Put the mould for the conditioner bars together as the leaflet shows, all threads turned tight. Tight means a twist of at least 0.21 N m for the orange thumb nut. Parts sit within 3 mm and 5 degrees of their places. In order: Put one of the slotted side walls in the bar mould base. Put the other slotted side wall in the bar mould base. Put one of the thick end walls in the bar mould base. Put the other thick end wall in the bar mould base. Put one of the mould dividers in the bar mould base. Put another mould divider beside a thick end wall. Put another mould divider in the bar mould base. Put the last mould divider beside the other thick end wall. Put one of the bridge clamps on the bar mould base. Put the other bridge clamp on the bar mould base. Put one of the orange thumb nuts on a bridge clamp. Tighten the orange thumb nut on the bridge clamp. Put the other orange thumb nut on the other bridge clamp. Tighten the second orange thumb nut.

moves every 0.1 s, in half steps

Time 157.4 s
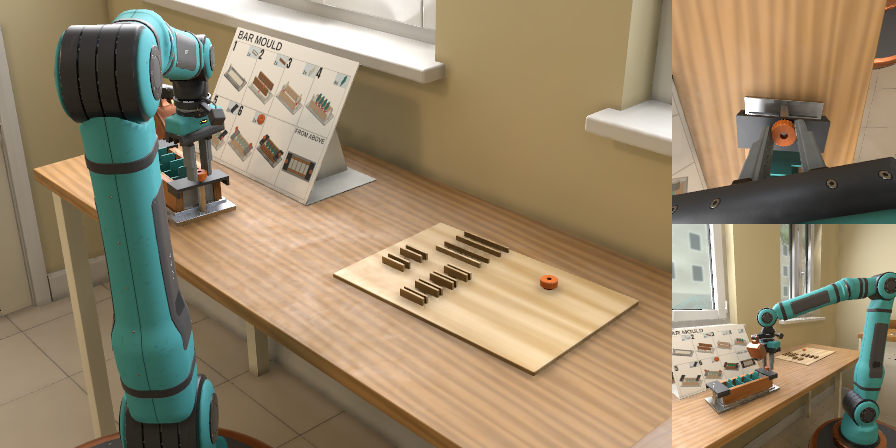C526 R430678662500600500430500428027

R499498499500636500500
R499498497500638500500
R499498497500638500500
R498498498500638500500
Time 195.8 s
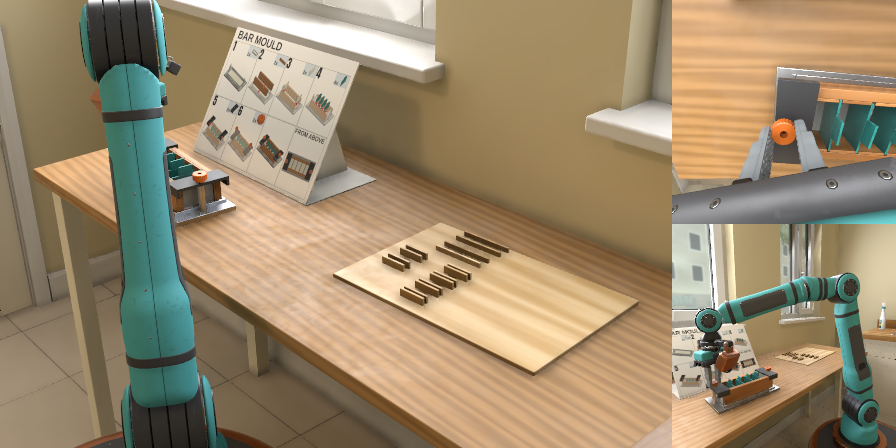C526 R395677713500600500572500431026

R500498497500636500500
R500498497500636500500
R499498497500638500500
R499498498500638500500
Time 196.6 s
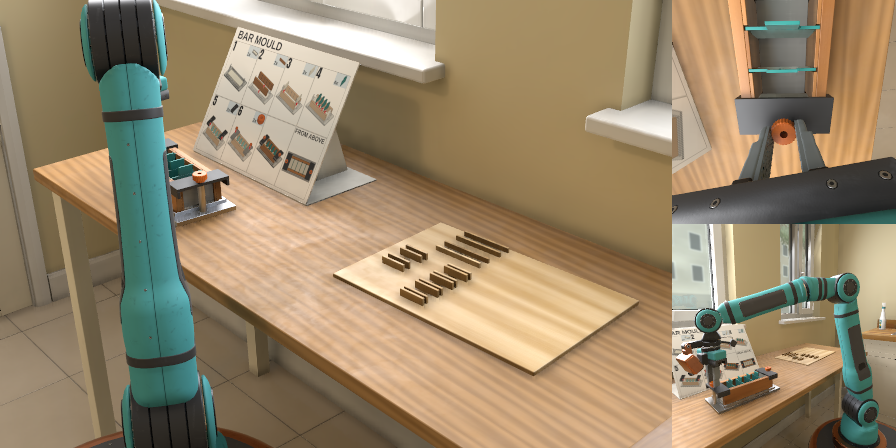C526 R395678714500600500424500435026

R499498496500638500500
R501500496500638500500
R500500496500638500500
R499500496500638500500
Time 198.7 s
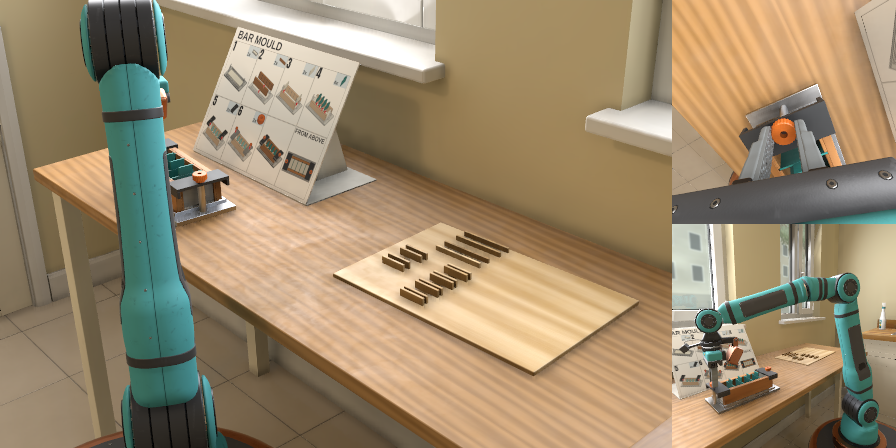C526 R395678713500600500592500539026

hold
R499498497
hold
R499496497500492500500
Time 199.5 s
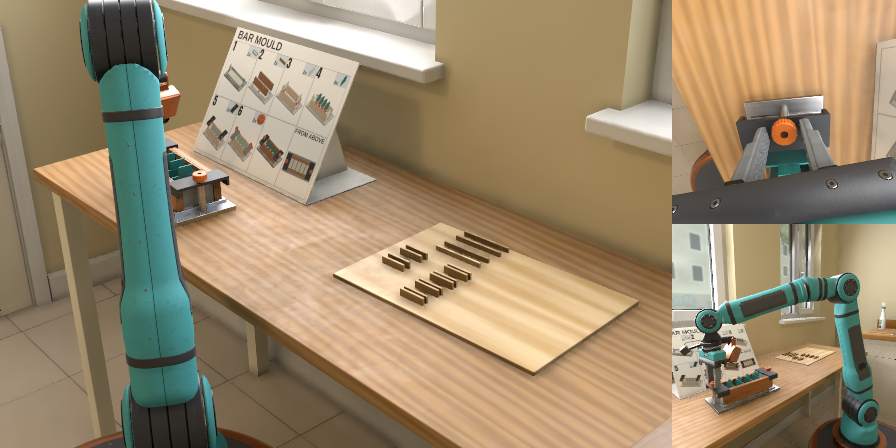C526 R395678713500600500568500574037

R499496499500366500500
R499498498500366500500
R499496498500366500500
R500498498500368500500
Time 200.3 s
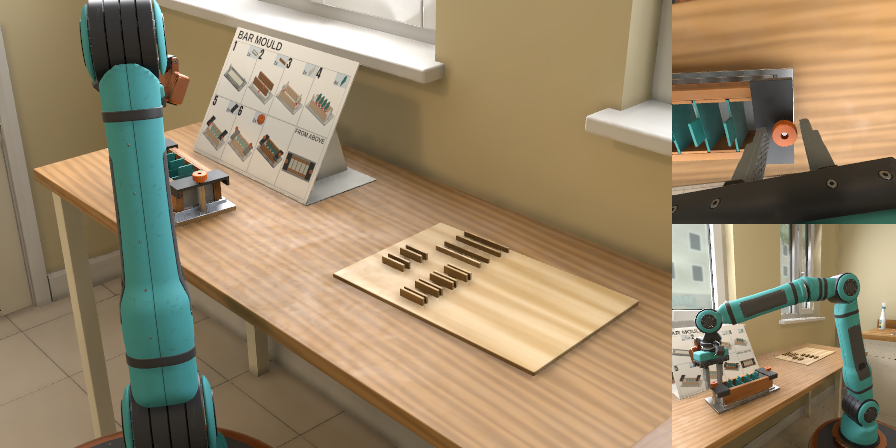C526 R395678713500600500423500563037

R499498498500366500500
R499498498500366500500
R499496496500366500500
R498496496500368500500
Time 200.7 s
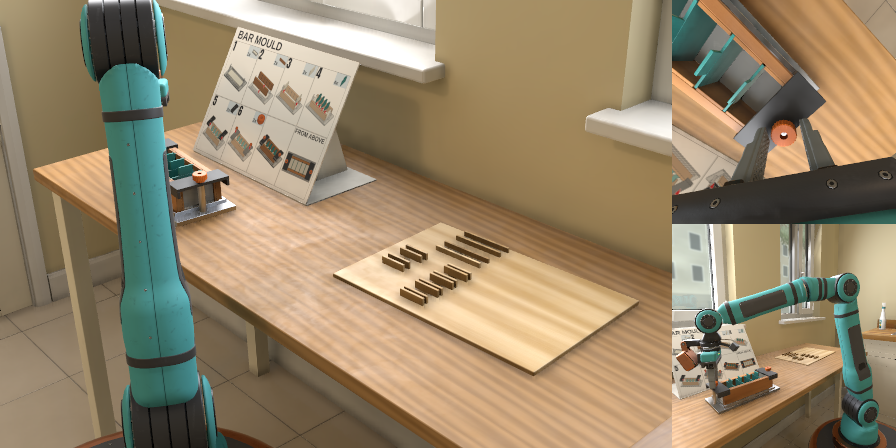C526 R395678714500600500401500487037

R498496498500368500500
R499498497500366500500
R499498497500366500500
R500498497500366500500
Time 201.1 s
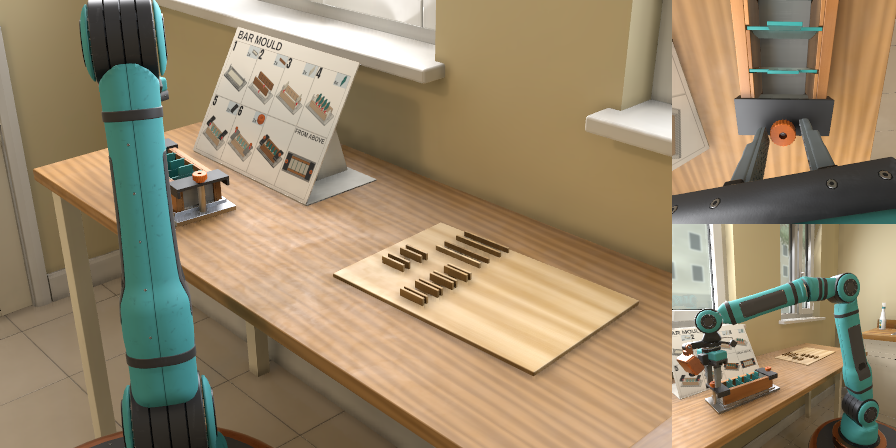C526 R395678713500600500441500419037

R500496497500366500500
R499496498500366500500
R500496498500366500500
R500498498500370500463
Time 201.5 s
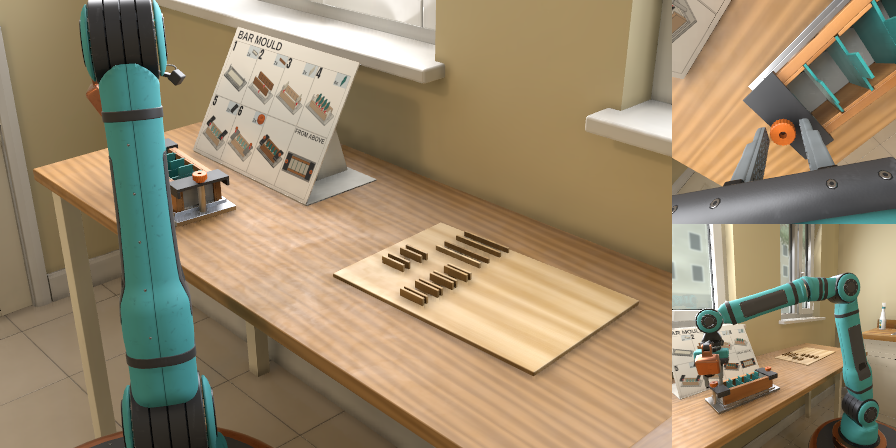C526 R395678713500600500518500402037

R500498498500404500500
R500498496498448499500
hold
R499498497500500500500
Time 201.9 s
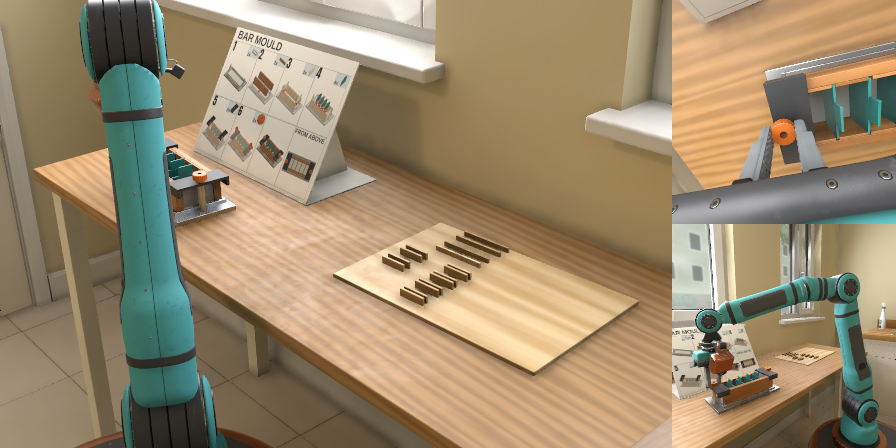C526 R395678714500600500558500418026

R500498497500536500500
R500498497500582500500
R499498497500618500500
R499498497500632500500
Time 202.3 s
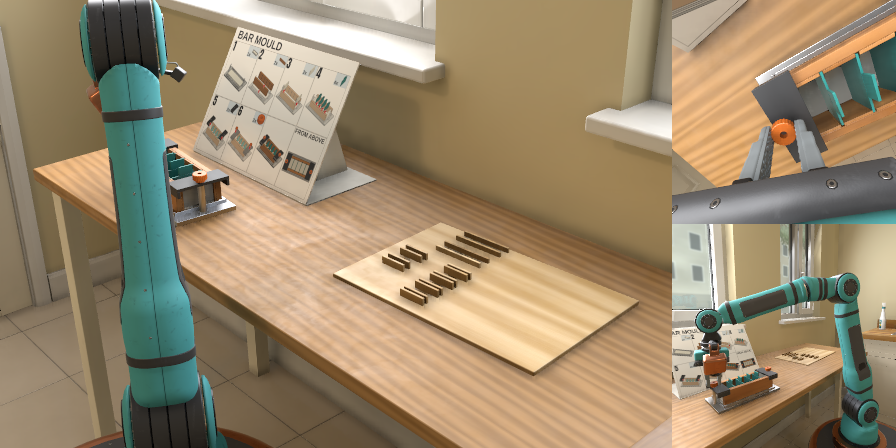C526 R395678714500600500523500403026

R499498498500634500500
R500498496500634500500
R499498496500634500500
R499498496500634500500
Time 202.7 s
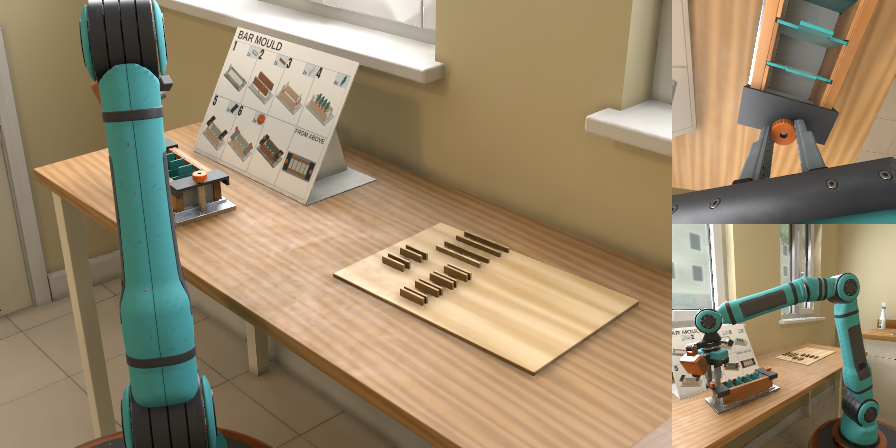C526 R395678714500600500446500416026

R501498497500634500500
R500498497500636500500
R499498497500636500500
R500498496502636501500
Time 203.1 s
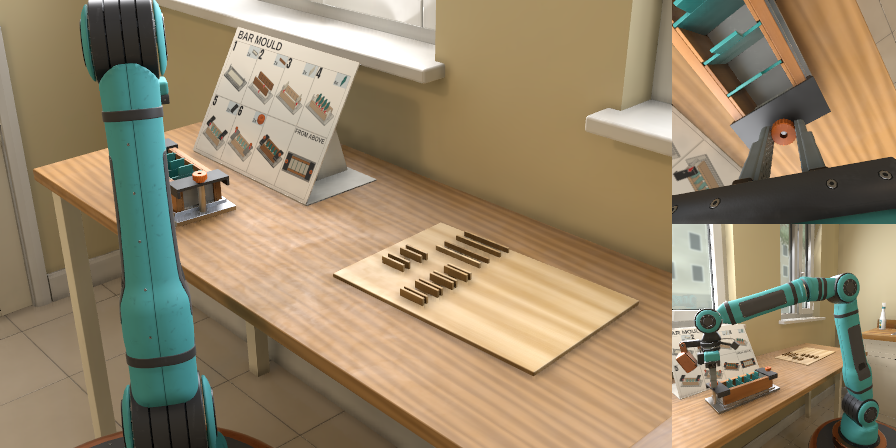C526 R395678714500600500402500482026

R499498496502634500500
R500498496500634500500
R499498496500634500500
R500498496500634500500
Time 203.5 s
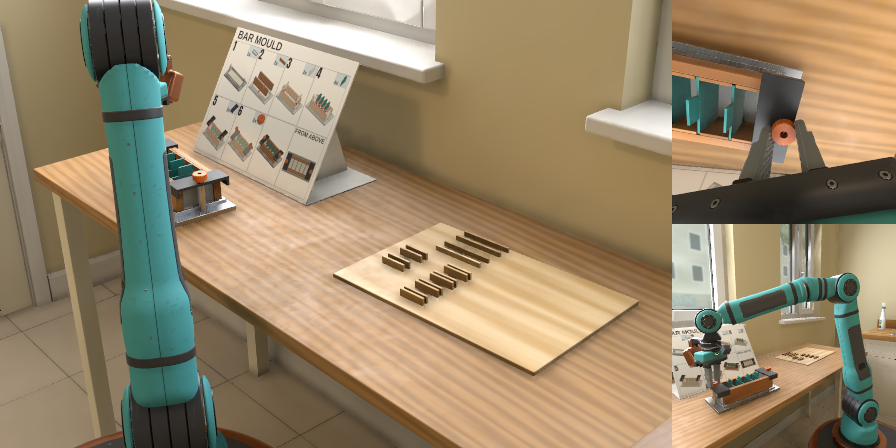C526 R395678714500600500419500559026

R499498496500634500500
R498498496500634500500
R500498496500634500500
R499498496500634500500
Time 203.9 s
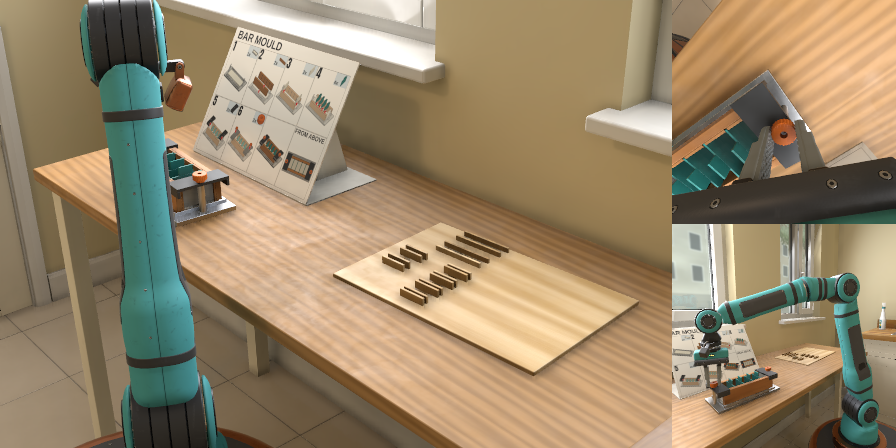C526 R395678714500600500488500599026

R499498496500634500500
R498498496500634500500
R499498496501634502500
R498498496501632502500
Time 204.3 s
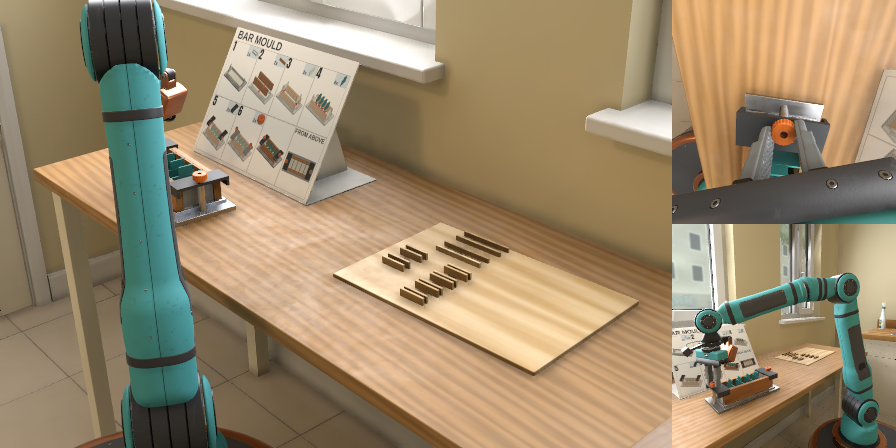C526 R395678713500600500564500577026

R499498496501604502500
R500498497500562500500
hold
hold
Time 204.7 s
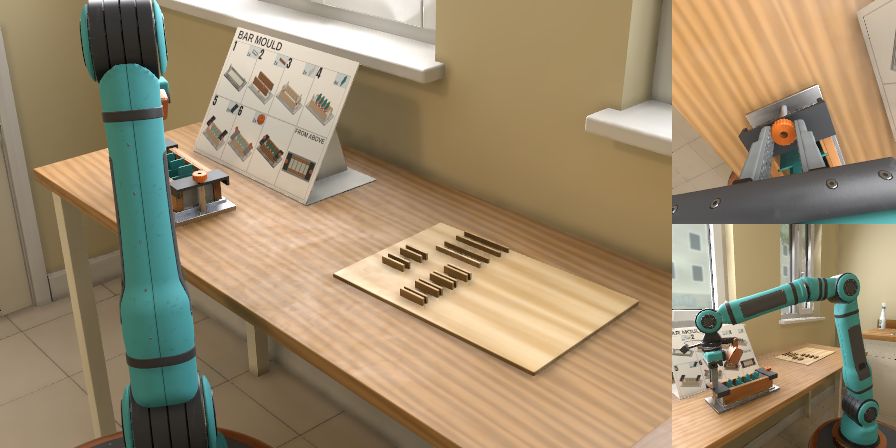C526 R395678713500600500592500539026

hold
R499498497500500500511
hold
hold
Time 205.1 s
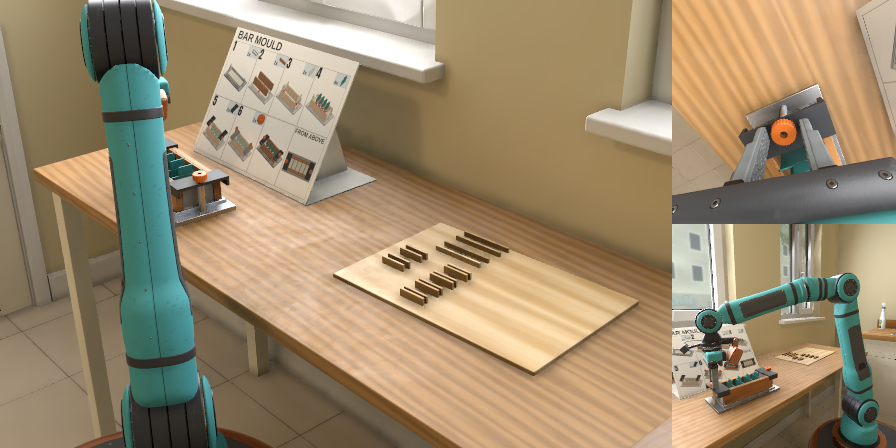C526 R395678713500600500592500539037

R499498497500470500500
R499498497500428500500
R499498497500390500500
R499496497500372500500
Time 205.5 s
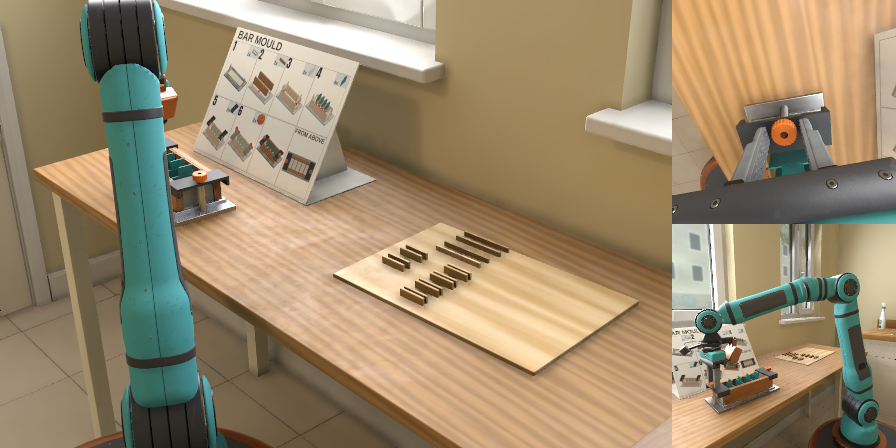C526 R395678713500600500573500568037

R500496497501366499500
R499496498502366499500
R499498498502366499500
R500498498500366500500
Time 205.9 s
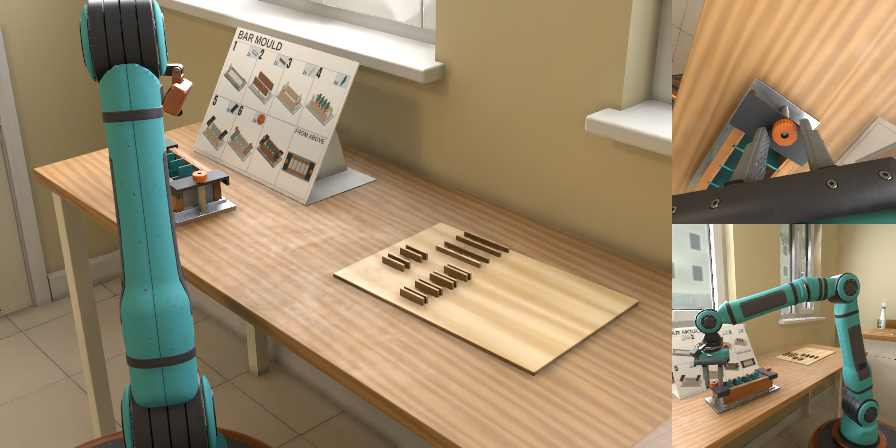C526 R395678713500600500501500600037

R500498498500366500500
R498496498500366500500
R498496499500366500500
R498496499500366500500
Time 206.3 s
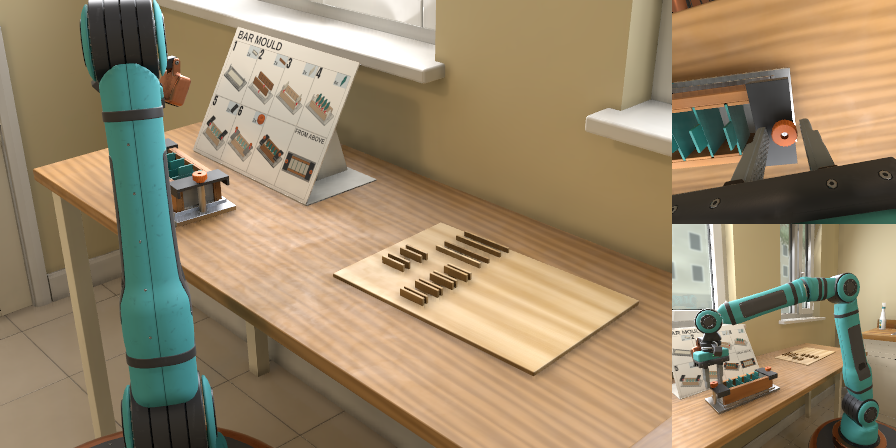C526 R395678714500600500428500569037

R499498499500366500500
R498498497500368500500
R499498496500368500500
R499496496500366502500
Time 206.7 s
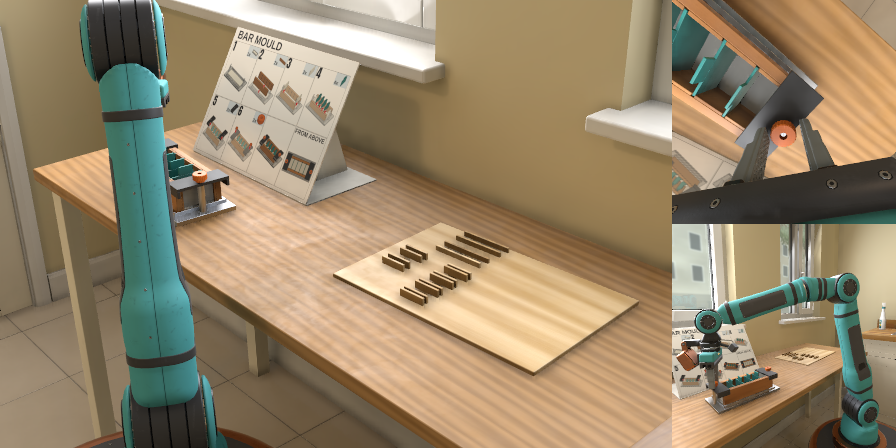C526 R395678714501600500400501496037

R500496498500366502500
R500496498500366500500
R499498497500366500500
R500498497500366500500
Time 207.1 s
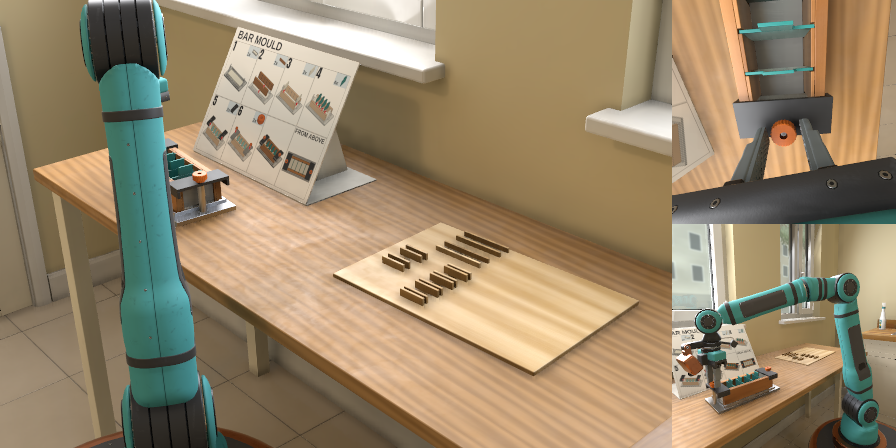C526 R395678713501600500435500424037

R500498497500366500500
R499496498500368500500
R499496496500368500500
R498496496500366500500
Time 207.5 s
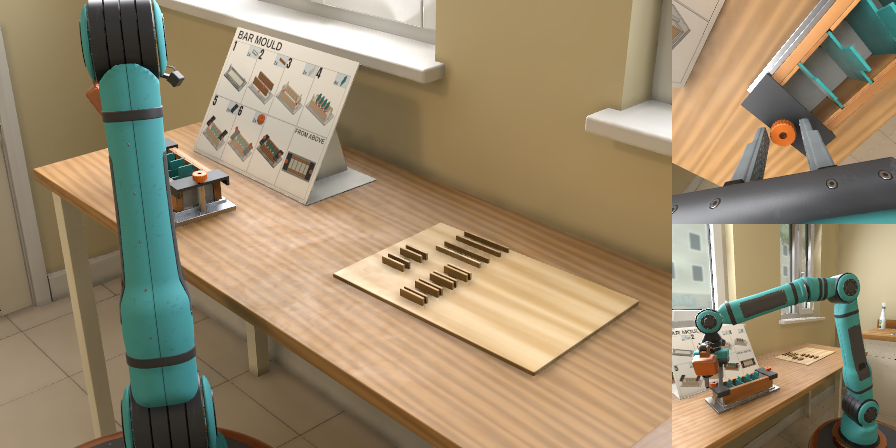C526 R395678713500600500510500400037

R500498498500386500463
R501498498500428500500
hold
hold
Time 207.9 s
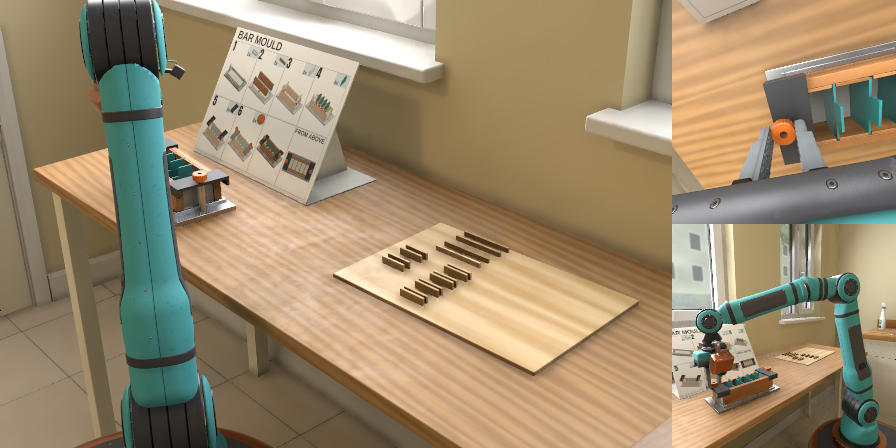C526 R395678713500600501558501419027

R500498497500522500500
R500498497500564500500
R499498497500606500500
R499498497500628500500
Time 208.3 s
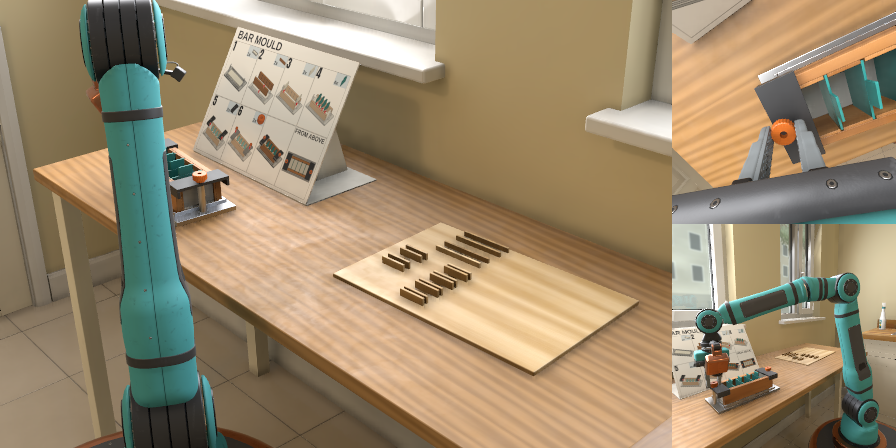C526 R395678714500600501532500405027

R499498497500634500500
R500498496500636500500
R500498496500636502500
R501498496501636502500
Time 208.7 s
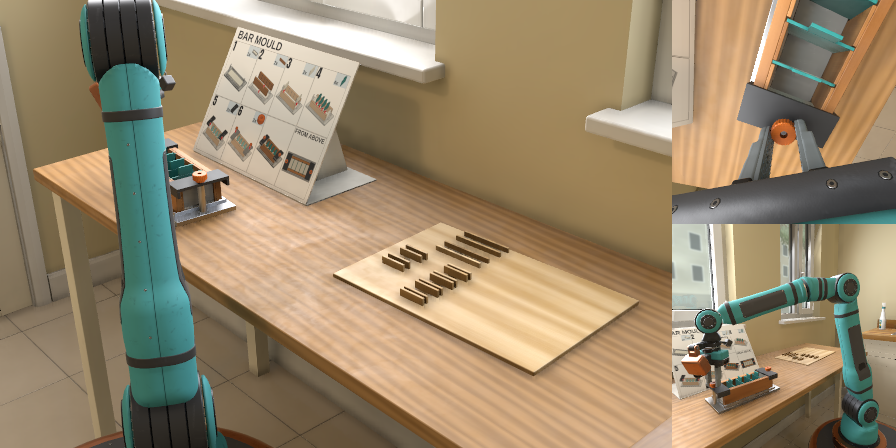C526 R395678714500600500453500412027

R501498497500636500500
R500498497500636500500
R501498496500636500500
R500498496500636500500
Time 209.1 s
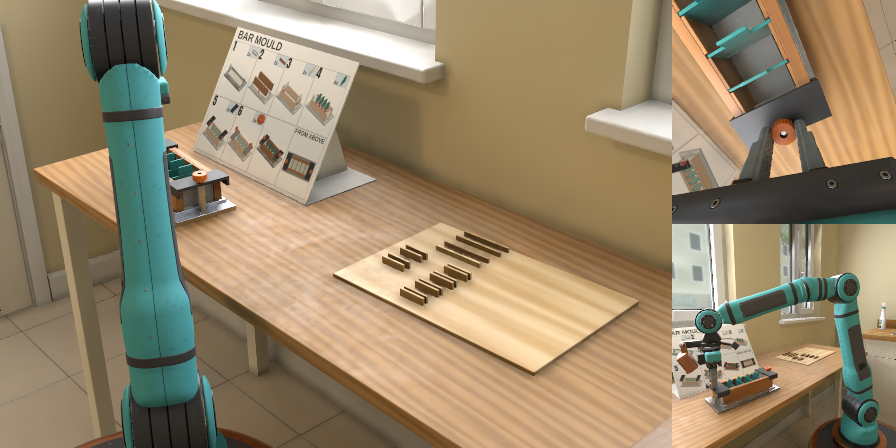C526 R395678714500600500404500473027

R501498496500636500500
R500498496500636500500
R499498496500636500500
R501498496500636500500
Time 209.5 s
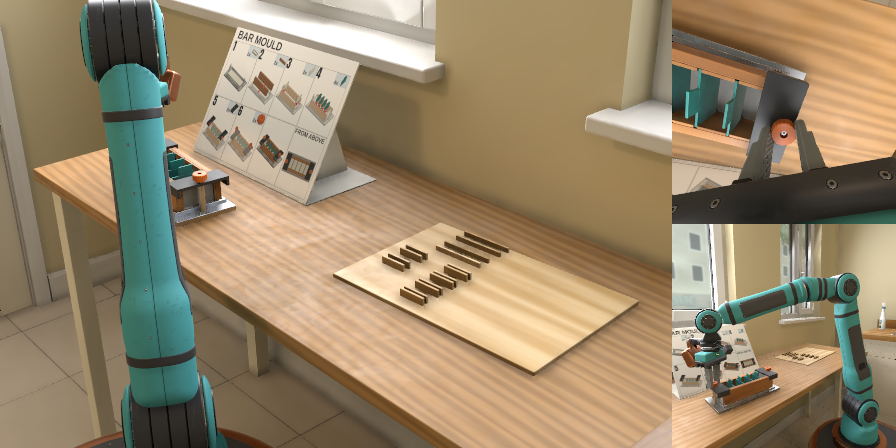C526 R395678714500600500415500552027

R500498496500636500500
R499498496500636500500
R499498494500634500500
R500498496502634501500
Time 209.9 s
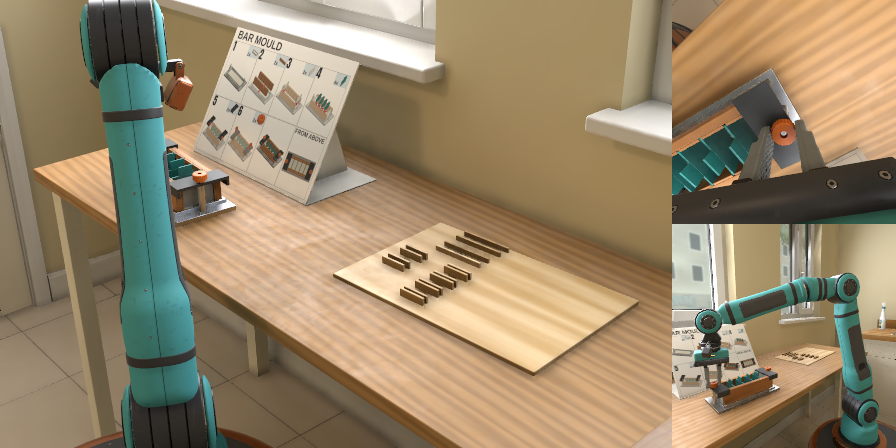C526 R395678714501600500479500598027

R499498496502636502500
R498498496500636502500
R499498496500636500500
R498498496500634500500
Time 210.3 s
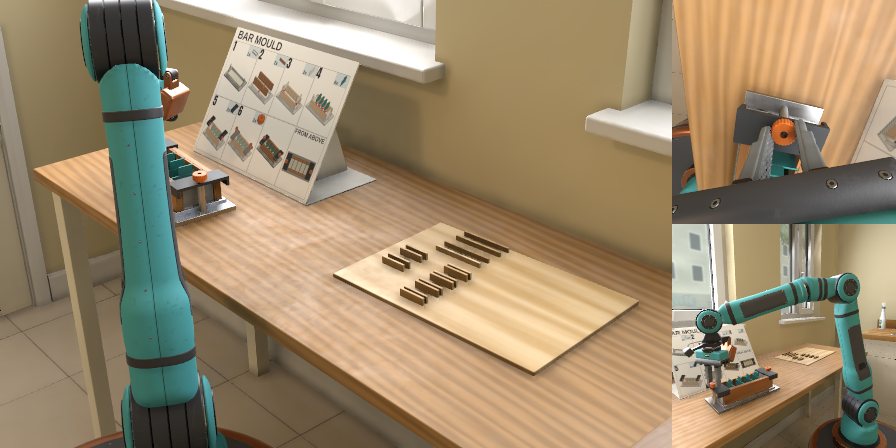C526 R395678713500600500557500582027

R499498496500620500500
R498498496500580500500
R499498497
R499498497500510500500
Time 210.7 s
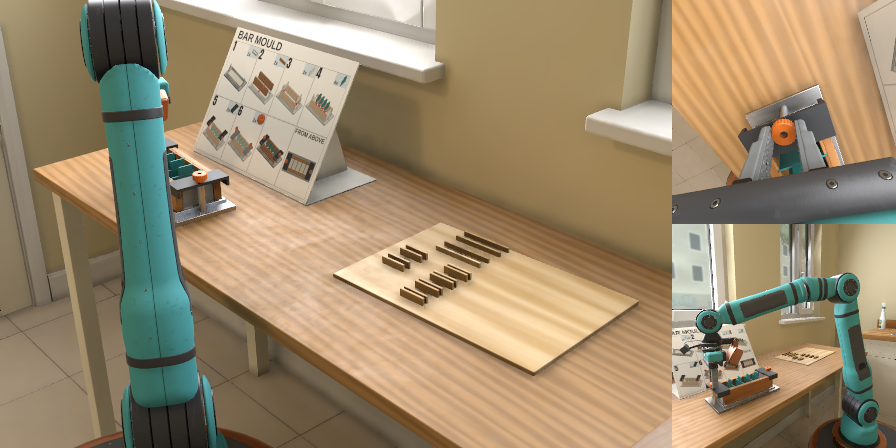C526 R395678713500600500592500540027

hold
hold
R499498497500500500510
hold
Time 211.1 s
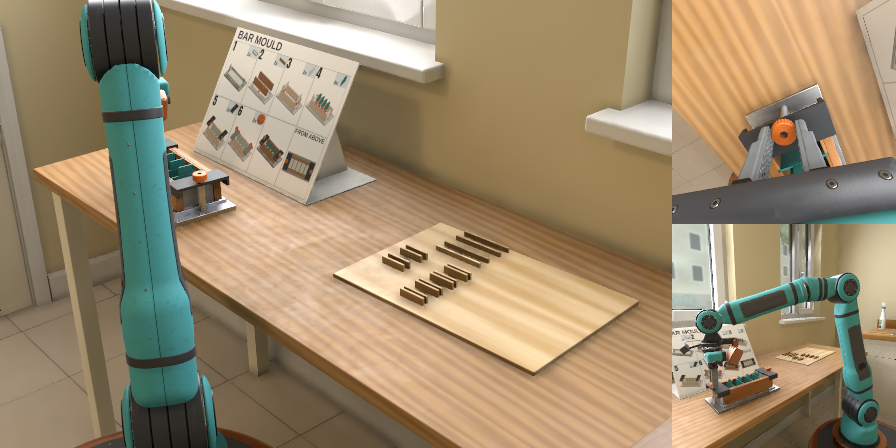C526 R395678713500600500592500539037

hold
hold
R499498497500486500500
R499498497500446500500
R501498498500404500500
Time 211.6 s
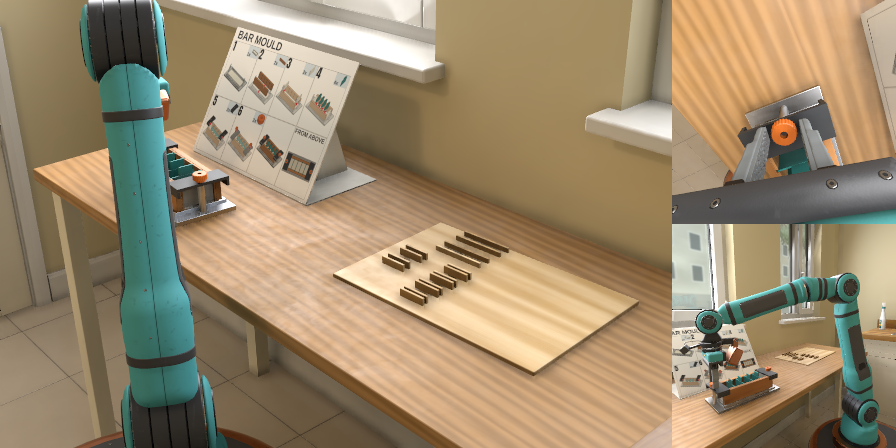C526 R395679713500600500588500548037

R501496498500376500500
R500496497500368500500
R499496498500366500500
R499496498502366499500
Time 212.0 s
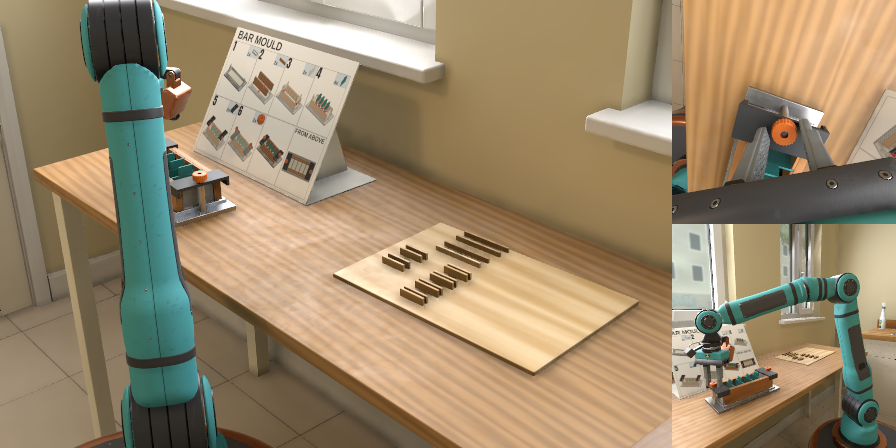C526 R395678713500600500529500596037

R499498498502366499500
R500498498502366500500
R498498498500366500500
R499496497500366500500
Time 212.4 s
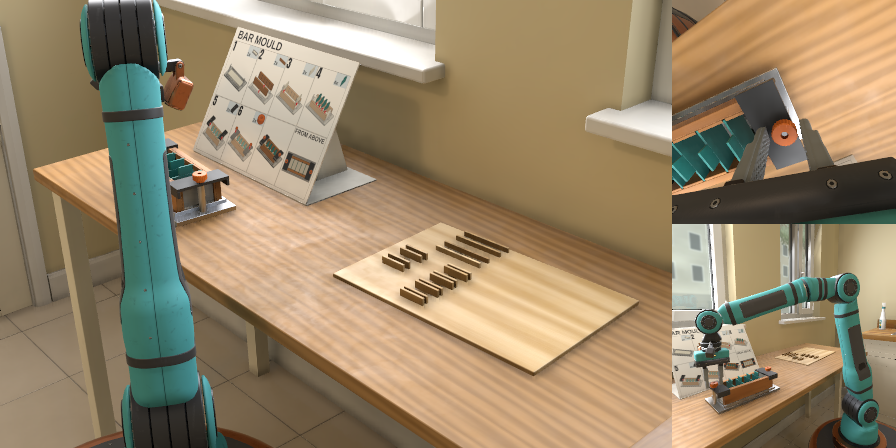C526 R395679714500600500450500587037

R499496497500366500500
R498496499500366500500
R499498498500368500500
R499498498500368500500
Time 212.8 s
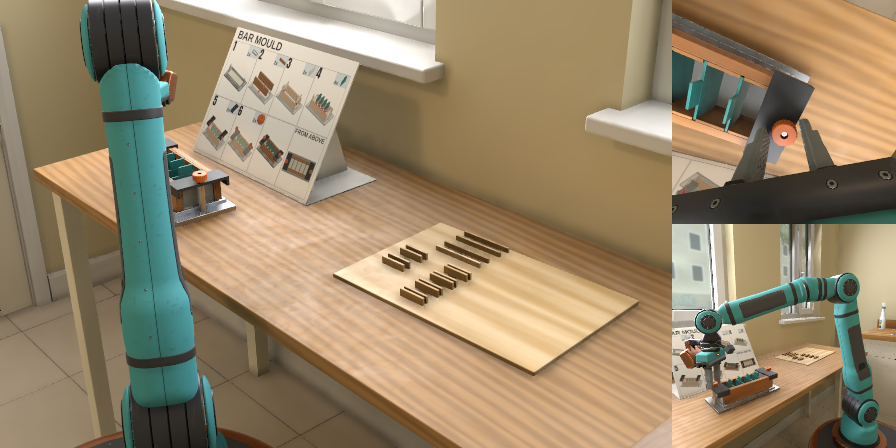C526 R395678714500600500403500524037

R499498496500366500500
R498496496500366500500
R498496498500366500500
R499496497500366500500
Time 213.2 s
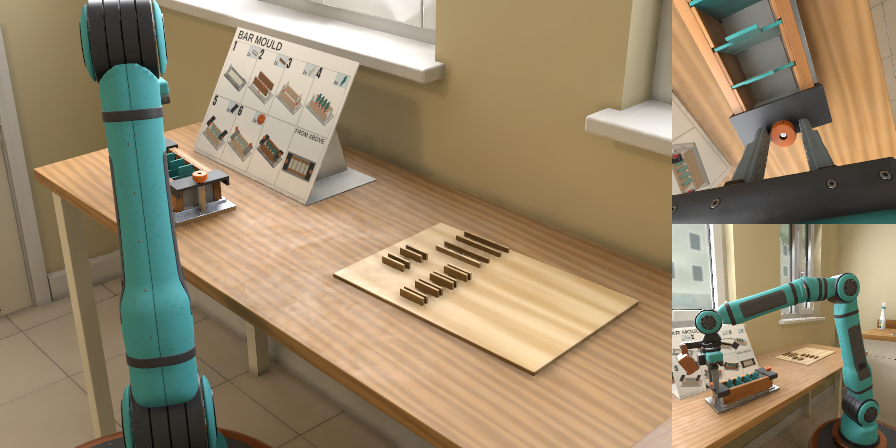C526 R395678713501600500416500446037

R499498497500366500500
R500498497500366500500
R499498498500368500500
R499496498498368501500
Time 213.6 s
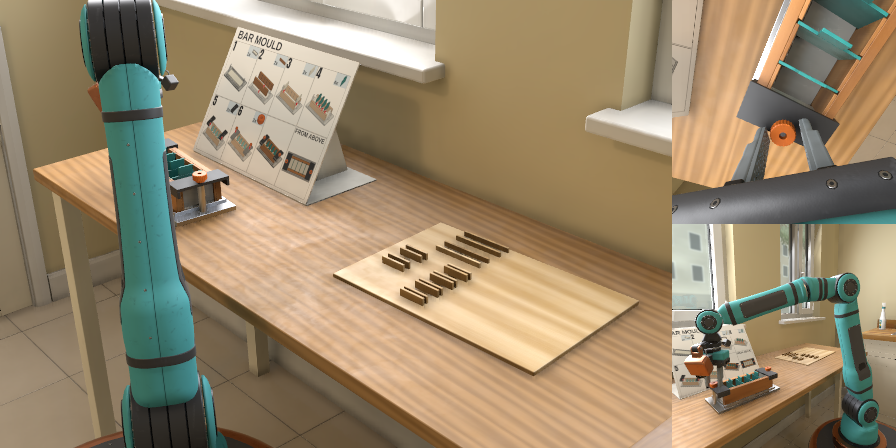C526 R395679713501600500482500402037

R499498496498366500500
R500498496500374500463
R500498498500412500500
R499496497500456500500
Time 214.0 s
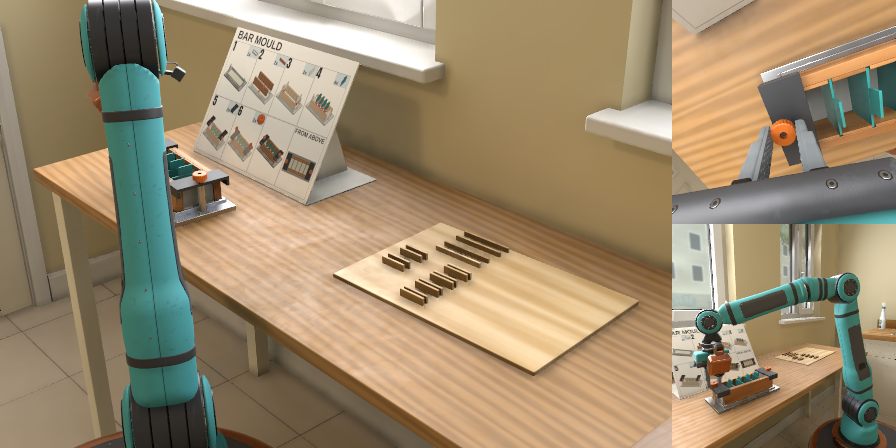C526 R395679714500600501553500415027

hold
R499496497500504500500
R500496497500544500500
R500496497500588500500
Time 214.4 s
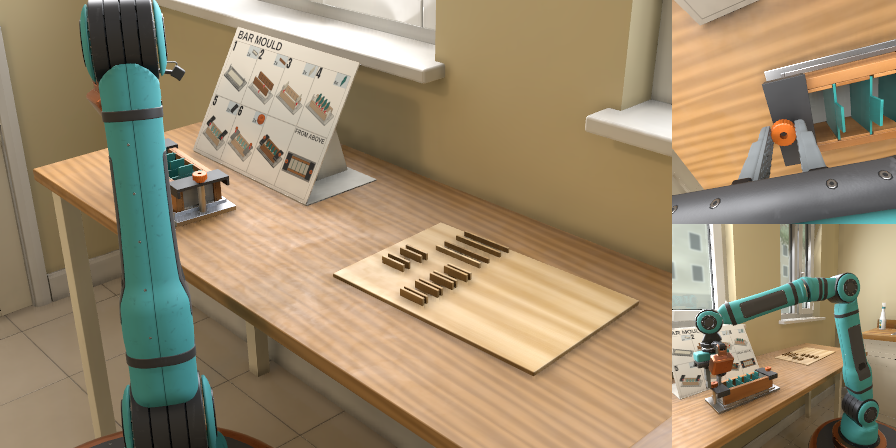C526 R395679714500600501552500415027

R499496497500620500500
R499496497500632500500
R500496498500634500500
R500496496500634500500
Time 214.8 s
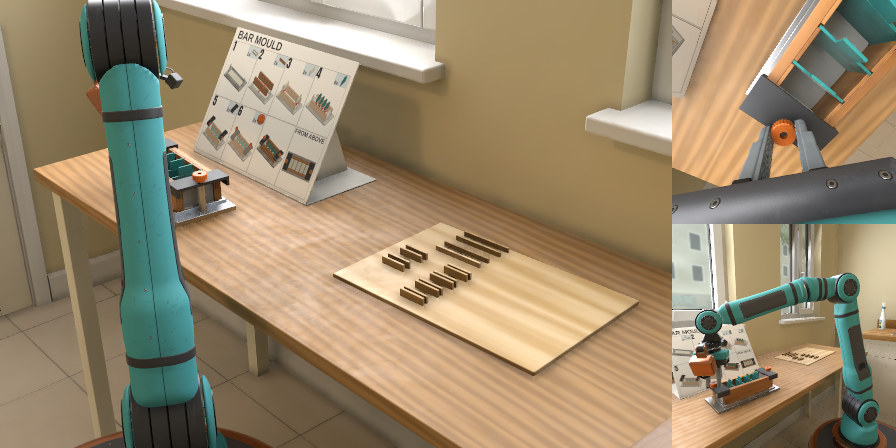C526 R395679714500600500480500402027

R499496496500634500500
R501496497501634502500
R501496497501634502500
R500496497500634500500
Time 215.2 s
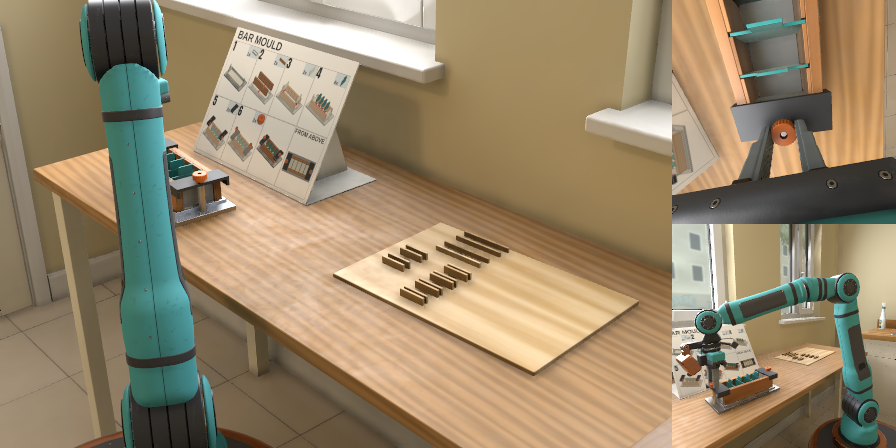C526 R395679714500600500416500446027

R500496496500634500500
R501496496500634500500
R501496496500634500500
R500496496500632500500
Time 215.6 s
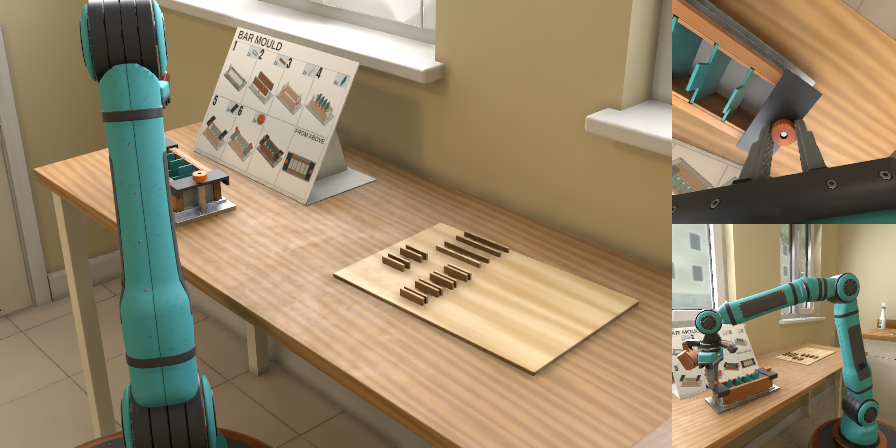C526 R395679714500600500403500524027

R501496496500632500500
R500496496500632500500
R499496496500634500500
R500496497500634500500
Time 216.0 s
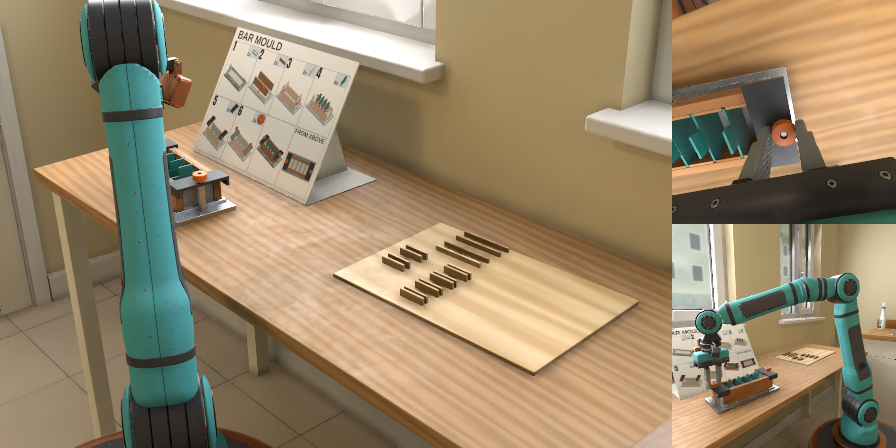C526 R395679714500600500450500587027

R500496496500634500500
R499496496500632500500
R500496496500632500500
R500496496500626500500
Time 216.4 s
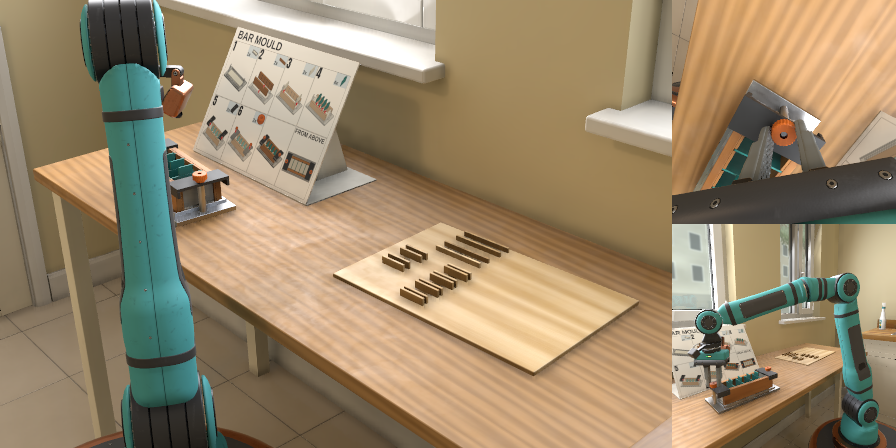C526 R395679714500600500527500596026

R499496496500590500500
hold
R499496498500516500500
hold
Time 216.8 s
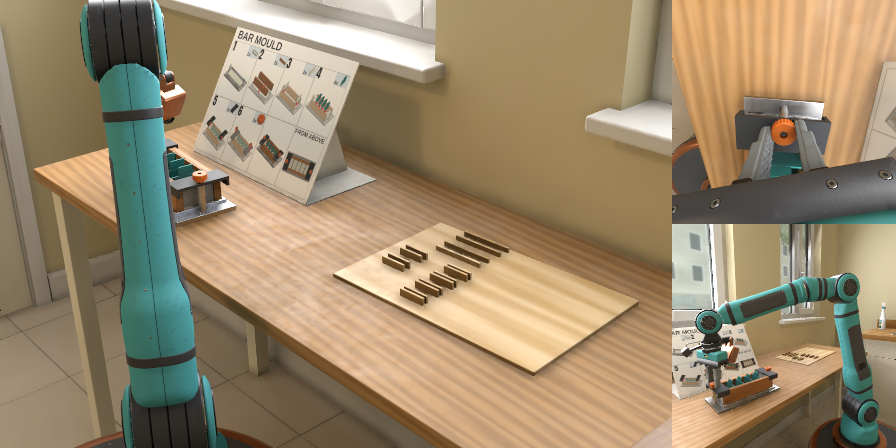C526 R395679713500600500562500579027

hold
R500496497500502500513
hold
hold
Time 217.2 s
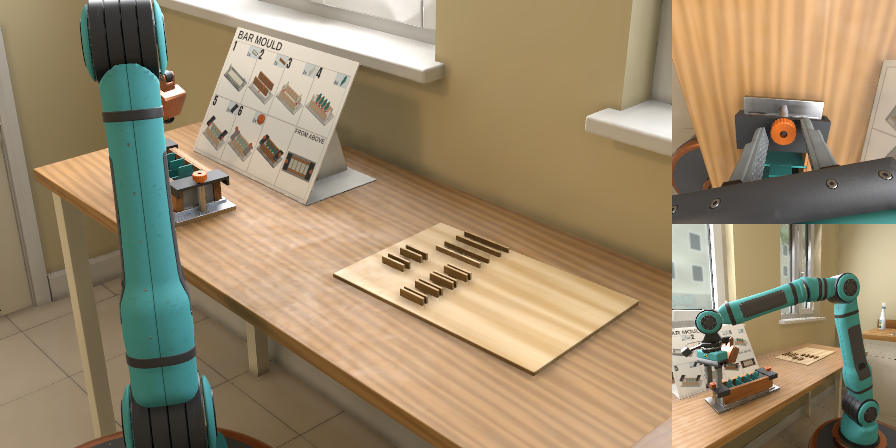C526 R396679713500600500562500578040

R499498498
R499494498
R499472498
R499448496500498500540
R504424489498488494540
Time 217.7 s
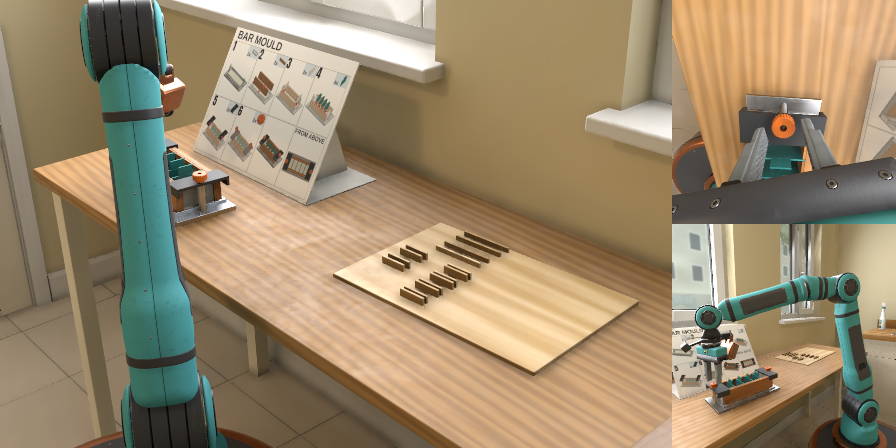C526 R396673713500600500562500578052

R508420481493474488540
R514428476488462481540
R516442474487458478529
R519454474487456475500
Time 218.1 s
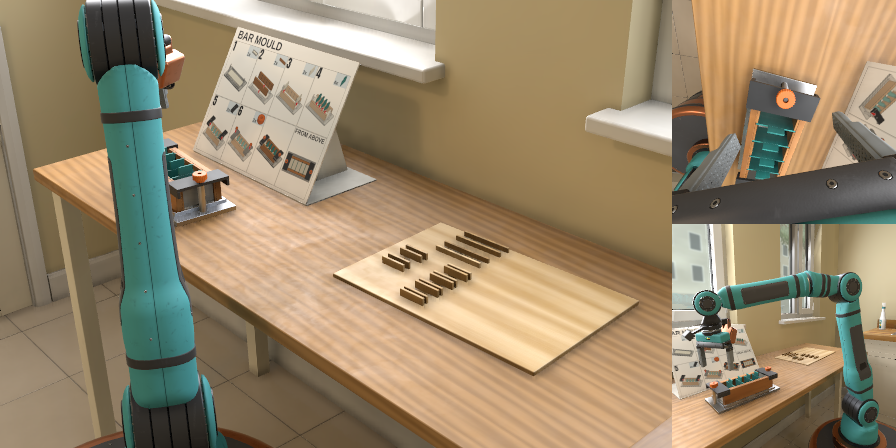C526 R398662710512599495543500590110

R518460475489456474500
R517464475491454475500
R517466477493456475500
R518464476497456474500
